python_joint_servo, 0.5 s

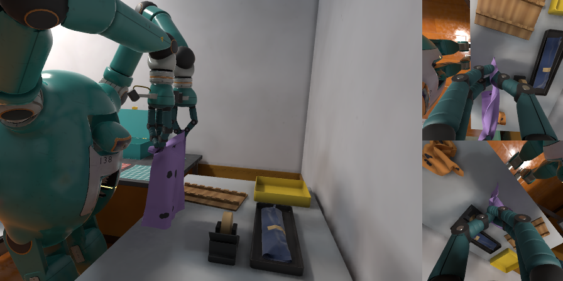R joints 122 66 -87 121 118 -83 -59, 350 -129 294, -1 0 -100, -71 71 1, 0, tips 0 -4 145, 12 -1 144, -12 7 147. L joints 165 35 -140 112 -24 54 48, 355 75 293, 0 10 -100, 100 -1 0, 0, tips 0 5 145, 12 -5 147, -12 -2 147. Torso joints 478. Base. Camera 580 -788 420, -15 98 -17, 99 16 5
right.servo_j([2.131, 1.160, -1.527, 2.104, 2.058, -1.446, -1.023])
right.gripper.move(0.000)
right.move_thumb(0.000, -0.004, 0.145)
right.move_index(0.012, -0.001, 0.144)
right.move_middle(-0.012, 0.007, 0.147)
left.servo_j([2.876, 0.602, -2.449, 1.956, -0.412, 0.942, 0.832])
left.gripper.move(0.000)
left.move_thumb(0.000, 0.005, 0.145)
left.move_index(0.012, -0.005, 0.147)
left.move_middle(-0.012, -0.002, 0.147)
torso.move(0.478)
base.move(0.000, 0.000, 0.000)

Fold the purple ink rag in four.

right.servo_j([2.137, 1.170, -1.524, 2.134, 2.058, -1.439, -1.002])
right.move_thumb(0.000, 0.011, 0.137)
right.move_index(0.012, -0.007, 0.141)
right.move_middle(-0.012, -0.007, 0.141)
left.servo_j([2.869, 0.631, -2.412, 1.984, -0.459, 0.944, 0.889])
left.move_thumb(0.000, -0.009, 0.138)
left.move_index(0.012, 0.008, 0.141)
left.move_middle(-0.012, 0.010, 0.141)
torso.move(0.477)
